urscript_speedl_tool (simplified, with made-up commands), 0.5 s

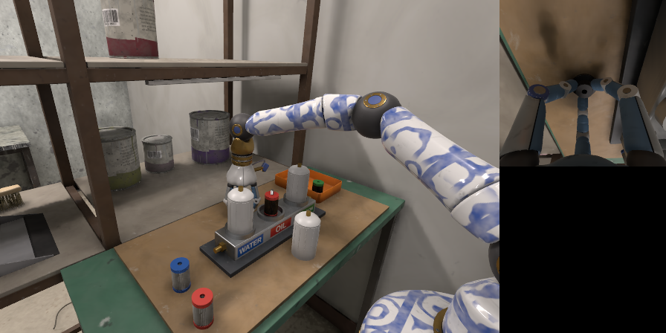R -15 429 699, 0 100 -1, 15 -1 -99, 23, tips 0 -18 146, 18 12 146, -17 10 146. Base. Camera 460, 1 38 92, 100 -3 0

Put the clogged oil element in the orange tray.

speedl(in_tool([0.008, 0.015, -0.093, 0.00, 0.00, 0.05]), a=5)
rq_move(163)
set_thumb([0.000, -0.030, 0.002])
set_index([0.021, 0.008, 0.002])
set_middle([-0.026, 0.013, 0.001])
set_base([0.000, 0.000, 0.000])
